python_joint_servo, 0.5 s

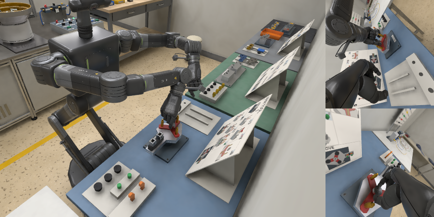R joints 99 -9 -97 62 76 -115 141, 512 29 957, 0 0 -100, 26 -97 0, 13, tips 15 27 124, 15 65 125, 6 45 62, -10 42 56, -22 42 51. L joints 74 68 -59 111 92 -61 -43, 490 263 1004, 41 11 -91, -26 97 0, 29, tips 15 -16 125, 15 -77 125, 7 -43 74, -10 -40 66, -22 -39 59. Torso joints 270. Base. Camera 847 -593 1613, -42 66 -63, 81 58 7
right.servo_j([1.721, -0.154, -1.697, 1.078, 1.326, -2.012, 2.460])
right.gripper.move(0.013)
right.move_thumb(0.015, 0.027, 0.124)
right.move_index(0.015, 0.065, 0.125)
right.move_middle(0.006, 0.045, 0.062)
right.move_ring(-0.010, 0.042, 0.056)
right.move_little(-0.022, 0.042, 0.051)
left.servo_j([1.294, 1.189, -1.028, 1.942, 1.604, -1.071, -0.754])
left.gripper.move(0.029)
left.move_thumb(0.015, -0.016, 0.125)
left.move_index(0.015, -0.077, 0.125)
left.move_middle(0.007, -0.043, 0.074)
left.move_ring(-0.010, -0.040, 0.066)
left.move_little(-0.022, -0.039, 0.059)
torso.move(0.270)
base.move(0.000, 0.000, 0.000)

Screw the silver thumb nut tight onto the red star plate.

right.servo_j([1.785, -0.019, -1.719, 1.373, 1.235, -1.836, 2.178])
right.gripper.move(0.018)
right.move_thumb(0.015, 0.023, 0.124)
right.move_index(0.015, 0.069, 0.126)
right.move_middle(0.006, 0.045, 0.063)
right.move_ring(-0.010, 0.041, 0.056)
right.move_little(-0.021, 0.042, 0.050)
left.servo_j([1.297, 1.188, -1.027, 1.942, 1.604, -1.074, -0.752])
left.gripper.move(0.030)
left.move_index(0.015, -0.078, 0.125)
left.move_middle(0.006, -0.044, 0.075)
left.move_little(-0.021, -0.039, 0.059)
torso.move(0.269)
